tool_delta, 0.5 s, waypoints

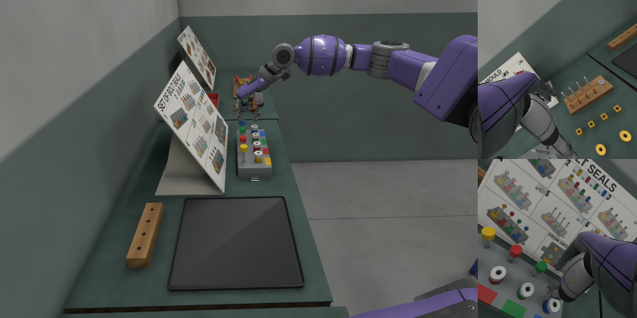R 27 402 884, 0 100 0, -100 0 -2, 17, tips 15 25 124, 15 71 126, 6 43 74, -10 40 66. L 98 284 89, 0 100 0, 100 0 1, 96, tips 15 12 123, 21 -106 124, 4 -106 125, -13 -107 122. Base. Camera 516, -1 54 84, 100 1 0

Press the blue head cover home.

R466500516500500500499t500500501i500498499m500500500r500500500 L500500500 B500500500
